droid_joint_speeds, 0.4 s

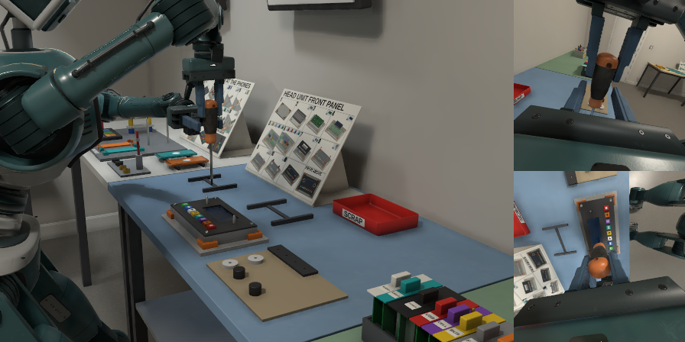R joints 123 5 -101 85 -57 86 149, 407 48 292, 0 1 -100, -96 -27 -1, 32. L joints 46 63 -55 127 135 -21 118, 404 60 258, 26 -96 -6, -97 -26 0, 46. Torso joints 385. Base. Camera 180 -1195 507, 25 93 -27, 96 -26 0

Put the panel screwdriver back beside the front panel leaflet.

[0.00, 0.00, 0.00, 0.00, 0.00, 0.00, 0.00, 0.99, 0.07, -0.05, -0.09, -0.01, -0.09, 0.05, 0.08, 0.58, 0.000, 0.000, 0.000, 0.000]
